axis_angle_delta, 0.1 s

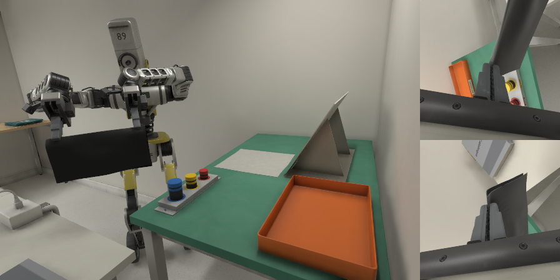R 694 -215 235, 70 6 -71, -70 -6 -71, 3. L 674 3 237, 71 6 -71, -70 -6 -71, 2. Base. Camera 1431 45 366, -94 23 -25, 26 96 -7

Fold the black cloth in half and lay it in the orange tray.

right position: 0.0 0.0 0.0; rotation: -0.69 0.43 -0.59 0.2; gripper: 0.6
left position: 0.0 0.0 0.0; rotation: -0.62 0.08 -0.78 0.1
base: -1.7 0.0 -4.4
